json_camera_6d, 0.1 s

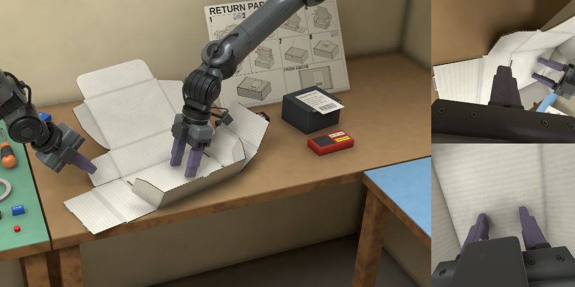R -79 56 1615, -24 90 36, -62 -42 66, 51. L -289 53 1513, 51 47 72, 62 -78 7, 0. Base. Camera 917, 2 -85 -53
{"right": {"position": [-0.079, 0.056, 1.615], "rotation": [-0.750, 0.064, -0.658, -0.617, -0.424, 0.663], "gripper": 0.051}, "left": {"position": [-0.289, 0.053, 1.513], "rotation": [-0.594, -0.409, 0.693, 0.619, -0.782, 0.068], "gripper": 0.000}, "base": [0.000, 0.000, 0.000]}

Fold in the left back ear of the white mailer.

{"right": {"position": [-0.078, 0.062, 1.620], "rotation": [-0.749, 0.064, -0.660, -0.619, -0.426, 0.660], "gripper": 0.051}, "left": {"position": [-0.322, 0.030, 1.554], "rotation": [-0.593, -0.406, 0.695, 0.618, -0.783, 0.069], "gripper": 0.000}, "base": [0.000, 0.000, 0.000]}
